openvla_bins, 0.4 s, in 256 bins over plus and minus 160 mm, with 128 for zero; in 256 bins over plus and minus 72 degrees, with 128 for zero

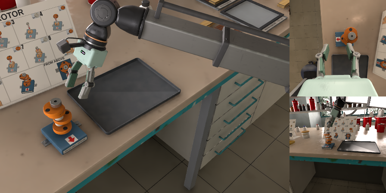R -189 -23 940, -39 86 34, -68 -52 51, 52. Base. Camera 1746, 4 -73 -69

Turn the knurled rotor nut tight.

done
